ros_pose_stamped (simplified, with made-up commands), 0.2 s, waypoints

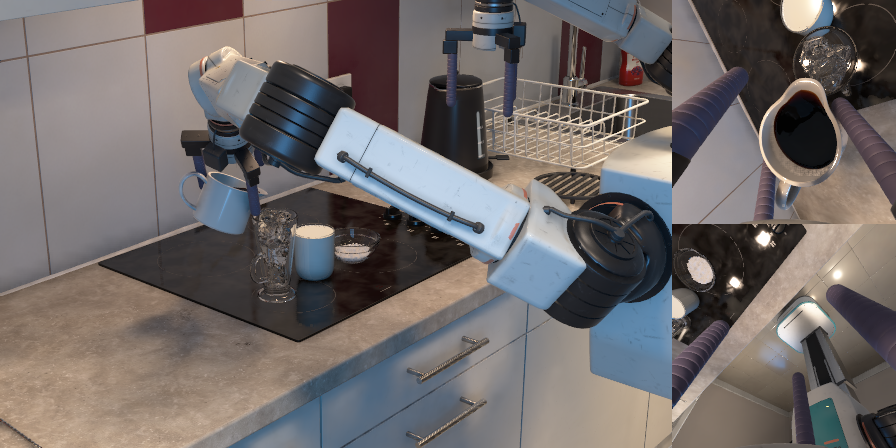R 535 -254 1206, 0 0 -100, 0 -100 0, 116. L 768 122 1103, 35 -44 -83, -84 25 -49, 101. Camera -484 1308 1655, 62 -71 -34, -75 -66 -1
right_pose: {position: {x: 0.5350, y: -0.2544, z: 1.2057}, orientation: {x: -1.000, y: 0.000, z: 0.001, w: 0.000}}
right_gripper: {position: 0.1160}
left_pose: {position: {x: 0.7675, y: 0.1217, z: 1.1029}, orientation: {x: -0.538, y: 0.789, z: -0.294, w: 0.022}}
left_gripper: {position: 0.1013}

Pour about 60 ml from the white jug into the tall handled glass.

right_pose: {position: {x: 0.5349, y: -0.2539, z: 1.2059}, orientation: {x: -1.000, y: 0.000, z: 0.000, w: 0.000}}
left_pose: {position: {x: 0.7656, y: 0.1193, z: 1.1022}, orientation: {x: -0.532, y: 0.797, z: -0.280, w: 0.056}}
left_gripper: {position: 0.0890}
